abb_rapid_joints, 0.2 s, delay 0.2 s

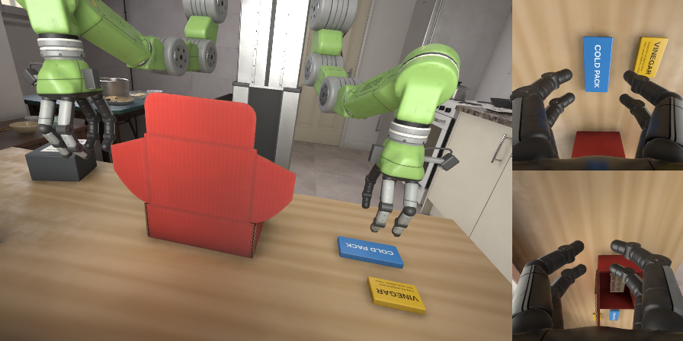R joints 6 21 56 37 128 146 -61, 613 -223 924, 3 10 -99, -100 1 -3, 34, tips 19 -25 146, 18 25 146, -18 25 147, -18 -25 146. L joints 17 4 56 50 126 141 -71, 538 335 846, 1 -1 -100, 100 1 1, 66, tips 19 41 146, 18 -41 147, -18 -41 146, -18 41 146. Torso joints 664. Base. Camera 1007 158 1103, -91 -14 -40, -19 98 9
T_ROB_R: MoveAbsJ [5.7,20.5,55.7,37.3,127.7,146.4,-61.5], vmax, fine, tool0;
T_ROB_R: g_MoveTo 33.6;
T_ROB_R: Set_thumb [18.8,-24.7,146.3];
T_ROB_R: Set_index [18.4,24.9,146.2];
T_ROB_R: Set_middle [-18.4,24.9,146.6];
T_ROB_R: Set_ring [-18.4,-24.6,146.2];
T_ROB_L: MoveAbsJ [17.1,4.2,55.6,50.2,125.7,141.3,-71.5], vmax, fine, tool0;
T_ROB_L: g_MoveTo 65.9;
T_ROB_L: Set_thumb [18.8,40.9,146.4];
T_ROB_L: Set_index [18.4,-41.0,146.5];
T_ROB_L: Set_middle [-18.4,-41.0,146.4];
T_ROB_L: Set_ring [-18.4,40.8,146.3];
Set_torso [663.8];
Set_base [0.0,0.0,0.0];

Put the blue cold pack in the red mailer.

T_ROB_R: MoveAbsJ [5.7,20.7,56.5,36.6,127.1,147.3,-62.1], vmax, fine, tool0;
T_ROB_R: g_MoveTo 33.7;
T_ROB_R: Set_thumb [18.8,-24.8,146.2];
T_ROB_R: Set_index [18.4,25.0,146.1];
T_ROB_R: Set_middle [-18.4,25.0,146.6];
T_ROB_R: Set_ring [-18.4,-24.7,146.2];
T_ROB_L: MoveAbsJ [16.9,5.6,43.9,53.2,134.7,128.3,-62.4], vmax, fine, tool0;
T_ROB_L: g_MoveTo 66.5;
T_ROB_L: Set_thumb [18.8,41.0,146.4];
T_ROB_L: Set_index [18.4,-41.6,146.5];
T_ROB_L: Set_middle [-18.4,-41.2,146.4];
T_ROB_L: Set_ring [-18.4,41.4,146.3];
Set_torso [658.9];
